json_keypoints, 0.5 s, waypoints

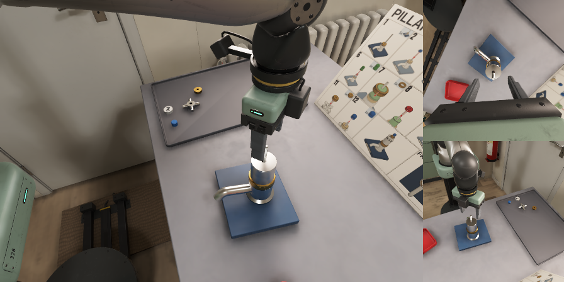R 674 -58 212, 0 0 -100, 77 64 0, 64. Base. Camera 527 -292 530, 13 63 -76, 95 -31 -9
{"arm": {"points": [674.5, -57.7, 332.1, 642.1, -84.5, 212.1, 706.7, -30.7, 212.1]}, "base": [0.0, 0.0, 0.000]}

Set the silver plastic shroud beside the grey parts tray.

{"arm": {"points": [674.0, -57.6, 255.2, 641.7, -84.2, 135.2, 706.4, -30.5, 135.3]}}
